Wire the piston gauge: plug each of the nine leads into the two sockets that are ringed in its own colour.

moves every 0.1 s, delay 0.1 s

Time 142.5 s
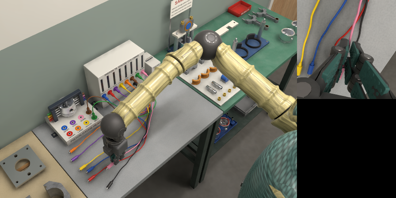C548 R468771421497599513580510441006e558693493

R469460538530473499500e493461463
R466466541537471497500e490464457
R465472543541472496500e489467454
R463479544544474496500e489472453
R463484545546476497500e489479455
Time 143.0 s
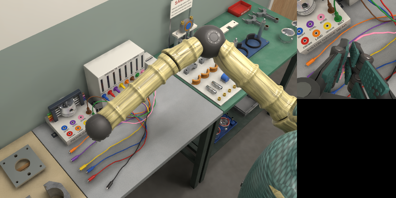C548 R450755444483571568598522501006e553675471

R461491546546478499500e487488459
R459498546544480501500e484498463
R461511544539484502500e479513469
R466524538532488502500e475527477
R477532525520492502500e478531487
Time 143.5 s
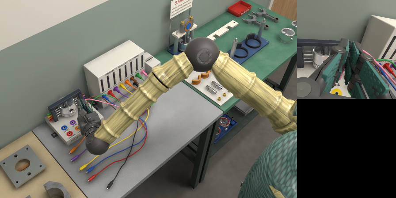C548 R430757469457509590590503543006e542678453

R488531513510496501500e484526494
R496519504
R499507501
hold
hold
